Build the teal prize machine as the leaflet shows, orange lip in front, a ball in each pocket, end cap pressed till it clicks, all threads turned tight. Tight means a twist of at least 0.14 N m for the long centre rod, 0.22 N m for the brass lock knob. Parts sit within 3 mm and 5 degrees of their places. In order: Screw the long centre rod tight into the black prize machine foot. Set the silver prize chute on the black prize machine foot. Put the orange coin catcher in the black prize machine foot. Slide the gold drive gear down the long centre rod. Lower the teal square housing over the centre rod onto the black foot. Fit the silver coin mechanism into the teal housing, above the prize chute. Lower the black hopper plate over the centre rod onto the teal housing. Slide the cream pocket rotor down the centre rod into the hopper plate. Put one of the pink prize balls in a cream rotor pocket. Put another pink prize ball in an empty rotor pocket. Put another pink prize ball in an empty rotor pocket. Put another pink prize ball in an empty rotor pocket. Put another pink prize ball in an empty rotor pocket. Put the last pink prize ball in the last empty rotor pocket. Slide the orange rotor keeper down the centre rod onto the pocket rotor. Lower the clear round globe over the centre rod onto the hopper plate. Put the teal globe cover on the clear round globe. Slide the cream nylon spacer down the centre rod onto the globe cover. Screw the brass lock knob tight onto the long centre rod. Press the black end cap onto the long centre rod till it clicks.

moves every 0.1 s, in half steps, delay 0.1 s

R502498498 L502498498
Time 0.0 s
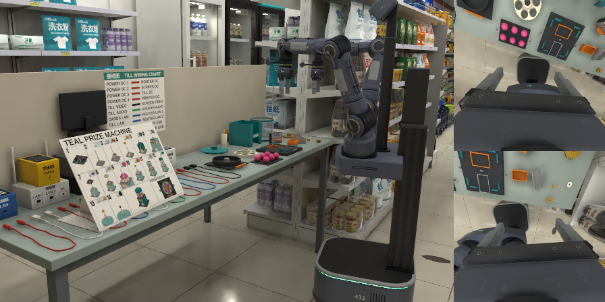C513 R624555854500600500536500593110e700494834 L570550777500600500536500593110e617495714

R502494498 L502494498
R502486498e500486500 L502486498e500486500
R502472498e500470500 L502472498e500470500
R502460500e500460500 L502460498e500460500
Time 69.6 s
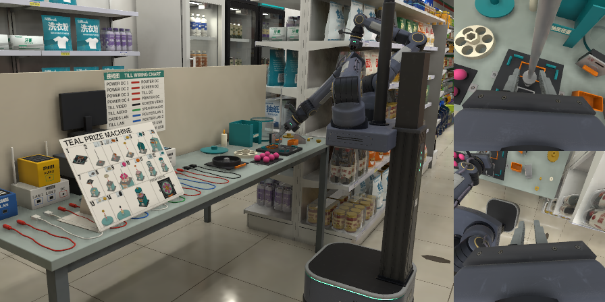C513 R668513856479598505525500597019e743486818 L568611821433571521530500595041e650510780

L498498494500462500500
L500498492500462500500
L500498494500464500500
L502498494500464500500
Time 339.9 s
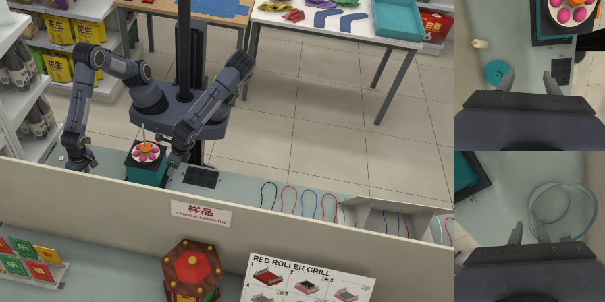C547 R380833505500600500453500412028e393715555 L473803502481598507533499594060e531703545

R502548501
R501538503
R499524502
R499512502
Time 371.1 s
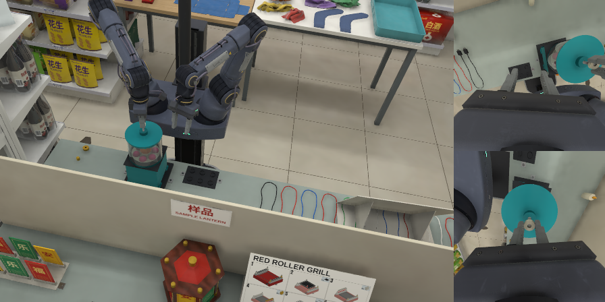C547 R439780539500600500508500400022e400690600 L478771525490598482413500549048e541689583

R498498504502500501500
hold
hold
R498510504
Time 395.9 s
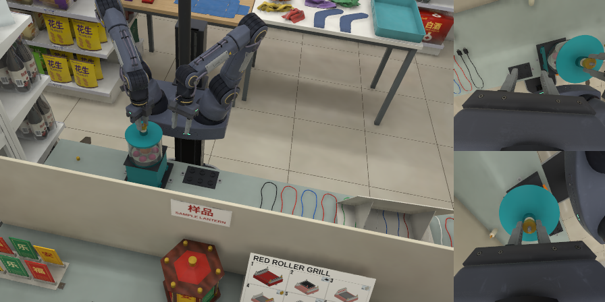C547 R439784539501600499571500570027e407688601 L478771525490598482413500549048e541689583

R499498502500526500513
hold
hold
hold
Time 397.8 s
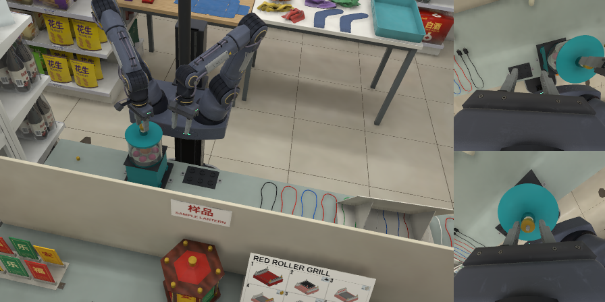C547 R439783539501600502417500555040e403689599 L478771525490598482413500549048e541689583

R501498503500386500500
R499498502500388500500
R499500502500388500500
R499500502500390500500
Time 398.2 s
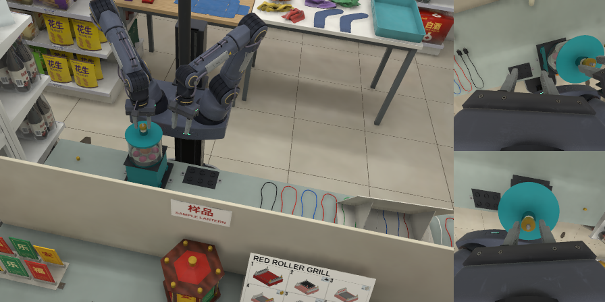C547 R438784539500600502403500474040e401690597 L478771525490598482413500549048e541689583

R501498503500390500500
R500498504500388500500
R498498504500388500500
R499498502498388499500
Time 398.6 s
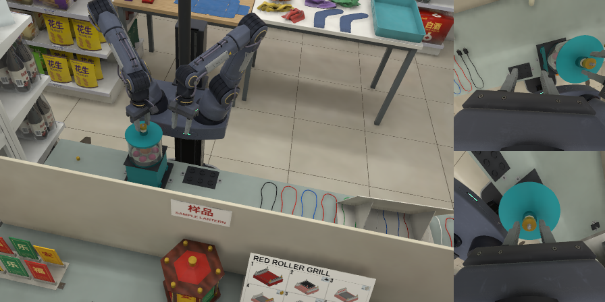C547 R439784539499600501454501411040e400690597 L478771525490598482413500549048e541689583

R499500502498390499500
R501500503500388500500
R501498503500388500500
R502498501500388500500
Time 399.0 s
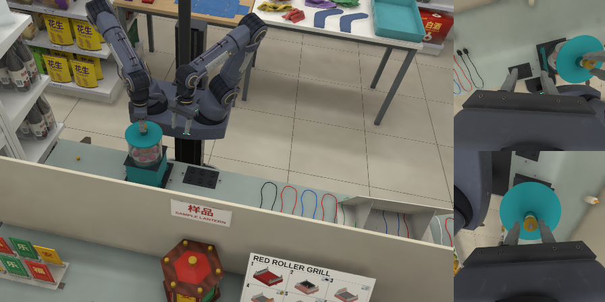C547 R438784539499600500535500406040e398691597 L478771525490598482413500549048e541689583

R501500503500388500500e499500502
R499500502500390500500
R501498503498388499500
R501498503498390499500
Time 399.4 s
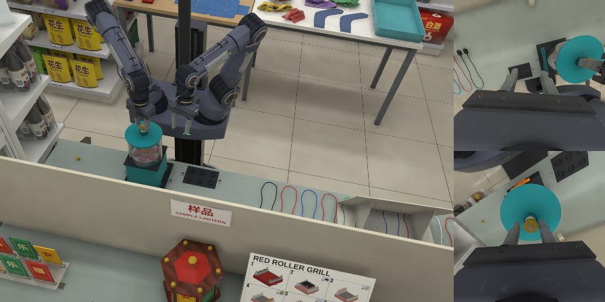C547 R438784539499600499593500462040e397691597 L478771525490598482413500549048e541689583

R501498503500394500500
R500498500500436500500
hold
R501500503
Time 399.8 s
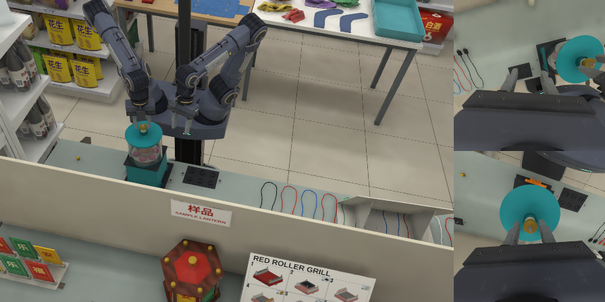C547 R438783539500600499598500522040e396691597 L478771525490598482413500549048e541689583

R500500504500500500460
hold
R501498503
hold
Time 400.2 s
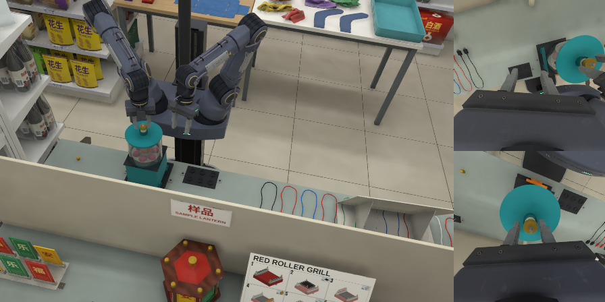C547 R438784539500600499597500522039e396691597 L478771525490598482413500549048e541689583

hold
hold
hold
hold
R497498501499546502500
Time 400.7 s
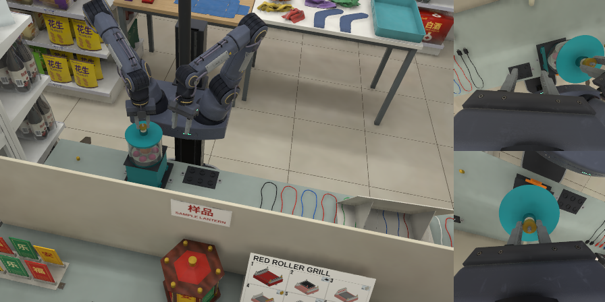C547 R439784539501600499597500522029e396691596 L478771525490598482413500549048e541689583

R497498501499594502500
R497498501499612502500
R496498500499614502500
R495498502499612502500
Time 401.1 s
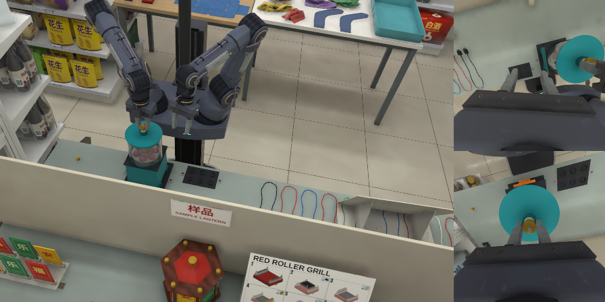C547 R439784539500600499587500450029e397691597 L478771525489598482413500549048e541689583

R493498501499614502500
R492498503499612502500
R492498503501612503500
R491498505502614501500
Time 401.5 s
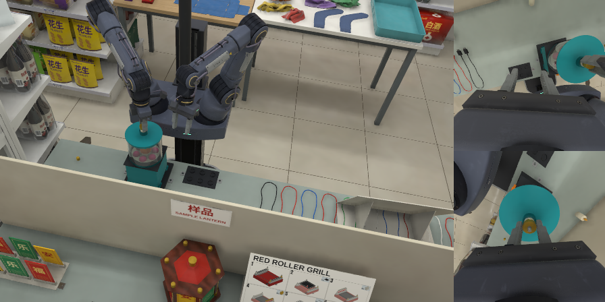C547 R440784539499600500521500402029e399690597 L478771525489598482413500549048e541689583

R491498505502612501500
R490498507501614503500
R490498507501614503500
R492498509504614502500
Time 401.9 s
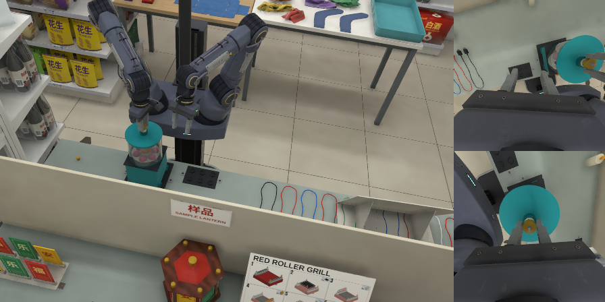C547 R440784539500600500443500418029e400690597 L478771525489598482413500549048e541689583

R492498509504614502500
R493498510504614502500
R493498510504616502500
R495498511502612501500
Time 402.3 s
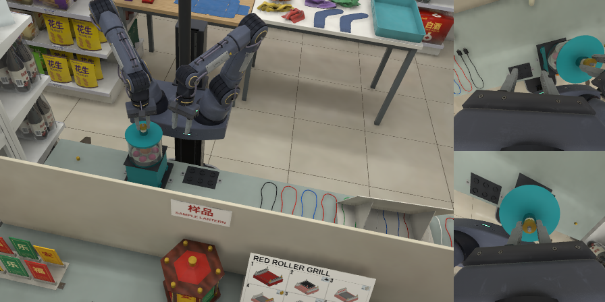C547 R439784538500600500401500488029e402690598 L478771525489598482413500549048e541689583

R495498511503614499500
R497498512503612499500
R498498510503612499500
R498498510503612499500
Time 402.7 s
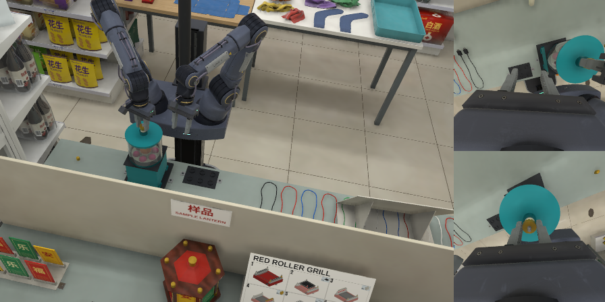C547 R439784538501600500424501565029e403689599 L478771525490598482413500549048e541689583

R499498508503616499500
R500498509503612499500
R501498507501612498500e514496508
R499498506501612498500
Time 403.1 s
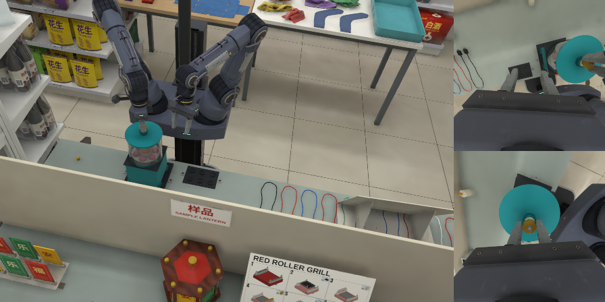C547 R439784539501600499498501600029e405688600 L478771525490598482413500549048e541689583

R499498506500612500500
R500498504500614500500
R500498504500604500500
R500498504500566500500
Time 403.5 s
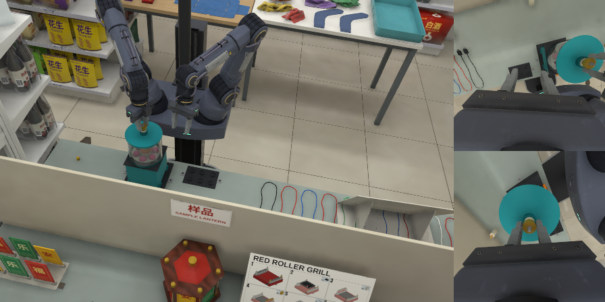C547 R439784539501600498571500570029e407688602 L478771525490598482413500549048e541689583

R499498502500526500511
hold
hold
hold
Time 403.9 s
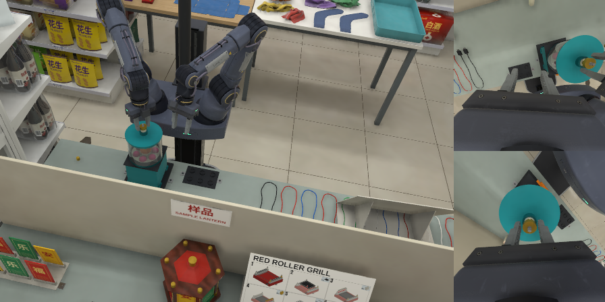C547 R439784539501600499579500561040e407688602 L478771525490598482413500549048e541689583

hold
hold
R501500503500452500500
R501500503500406500500
R501498503500390500500
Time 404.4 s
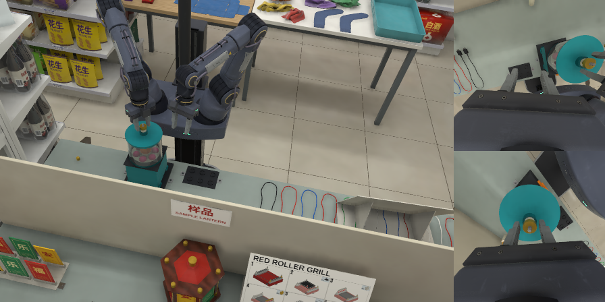C547 R439784539501600499562500579040e406688601 L478771525490598482413500549048e541689583

R500498504500390500500
R500498504500388500500
R501498503500388500500
R501498503500388500500
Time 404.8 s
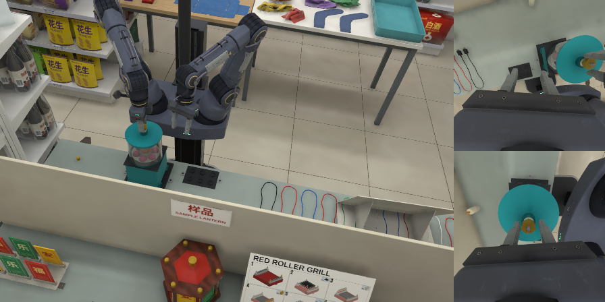C547 R439784539501600500484500599040e404689600 L478771525490598482413500549048e541689583

R499500502500390500500
R499500502500388500500
R501500503500388500500
R500498504500386500500
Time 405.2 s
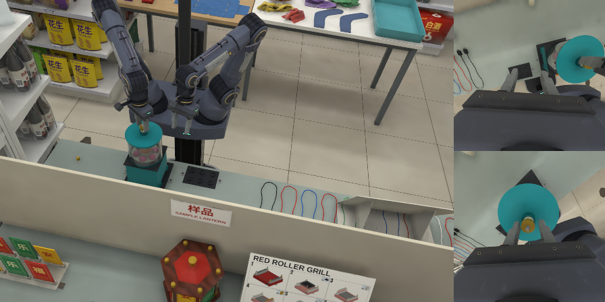C547 R439784539501600501416500555040e403689599 L478771525490598482413500549048e541689583

R498498504500388500500
R499498502500388500500
R499500502499390502500
R501500503499390502500
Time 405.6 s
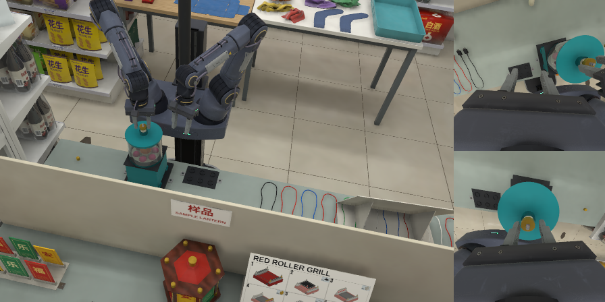C547 R438784539500600502403501475040e401690598 L478771525490598482413500549048e541689583

R501498503500386500500
R499498502500388500500
R499498502500388500500
R501500503500388500500
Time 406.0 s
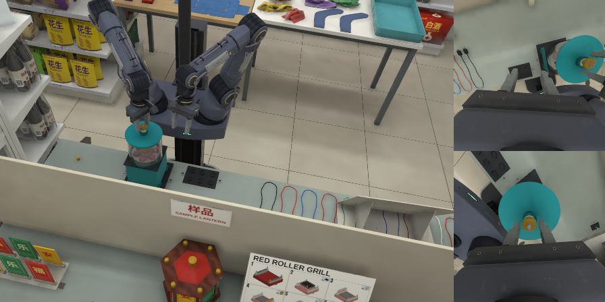C547 R438784539499600501454500411040e400690597 L478771525490598482413500549048e541689583

R501500503500388500500
R499500502500388500500
R499498502500388500500
R501498503500390500500
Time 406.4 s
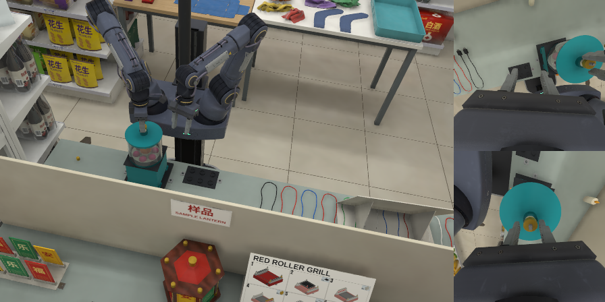C547 R438784539499600500535501406040e398691596 L478771525490598482413500549048e541689583

R501498503500390500500
R501500503498388499500
R501500503498388499500
R501498503500390500500
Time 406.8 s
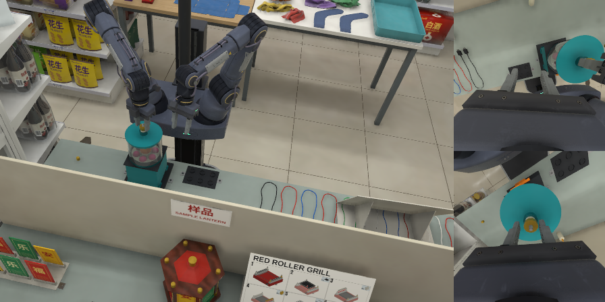C547 R439784539500600499593500463040e396691596 L478771525490598482413500549048e541689583

R502498501500398500500e499500502
R500498500500434500500
R501498503500476500500 L501498503
hold
